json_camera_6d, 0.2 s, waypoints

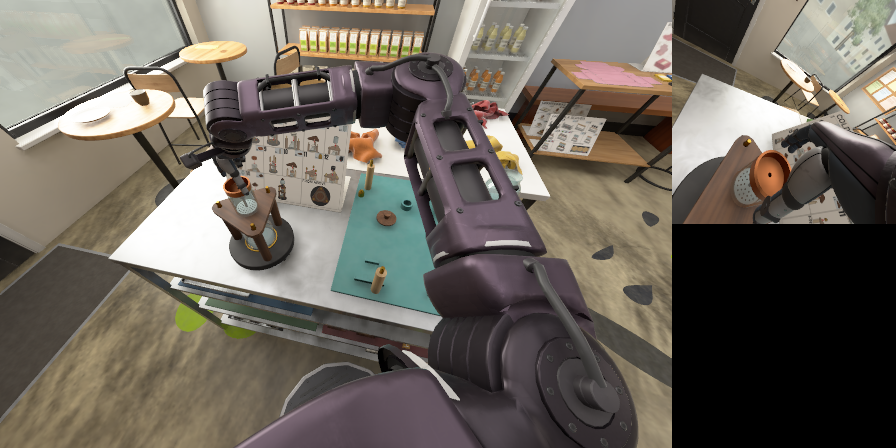R -223 -96 492, 0 62 79, -68 -57 45, 75, tips 13 -4 105, 20 82 106, 6 83 105, -8 34 53, -18 33 47. Base. Head -28 52. Camera 1395, 0 -62 -78
{"arm": {"position": [-0.223, -0.096, 0.492], "rotation": [-0.732, 0.539, -0.417, -0.682, -0.575, 0.453], "gripper": 0.075, "thumb": [0.013, -0.004, 0.105], "index": [0.020, 0.082, 0.106], "middle": [0.006, 0.083, 0.105], "ring": [-0.008, 0.034, 0.053], "little": [-0.018, 0.033, 0.047]}, "base": [0.000, 0.000, 0.000], "head": [-0.481, 0.900]}

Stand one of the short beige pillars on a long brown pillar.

{"arm": {"position": [-0.203, -0.116, 0.483], "rotation": [-0.738, 0.533, -0.414, -0.675, -0.578, 0.459], "gripper": 0.064, "thumb": [0.013, 0.004, 0.105], "index": [0.020, 0.074, 0.106], "middle": [0.006, 0.074, 0.105], "ring": [-0.008, 0.034, 0.056], "little": [-0.017, 0.032, 0.050]}, "base": [0.000, 0.000, 0.001], "head": [-0.481, 0.900]}
